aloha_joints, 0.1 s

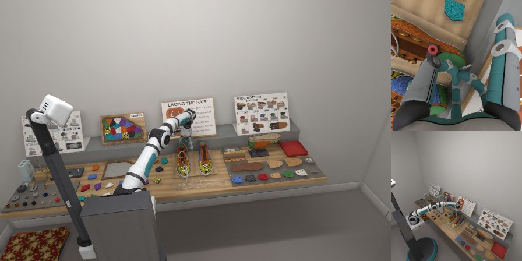R joints 29 62 42 19 78 -4, 733 -287 144, 13 29 -95, 87 -50 -3, 1, tips 0 -9 133, 100 -33 139, 7 8 135, -5 4 133, -101 -33 139. Torso joints 693. Base. Camera -833 -279 1203, 85 -6 -53, -10 -99 -5
[0.512, 1.075, 0.737, 0.328, 1.362, -0.063, 0.01, 0.000, -0.009, 0.133, 0.100, -0.033, 0.139, 0.007, 0.008, 0.135, -0.005, 0.004, 0.133, -0.101, -0.033, 0.139, 0.693, 0.000, 0.000, 0.000]

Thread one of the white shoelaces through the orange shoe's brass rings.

[0.512, 1.078, 0.728, 0.327, 1.370, -0.060, 0.00, 0.000, -0.006, 0.131, 0.102, -0.034, 0.137, 0.003, 0.004, 0.131, -0.002, 0.003, 0.131, -0.102, -0.034, 0.137, 0.692, 0.000, 0.000, -0.001]
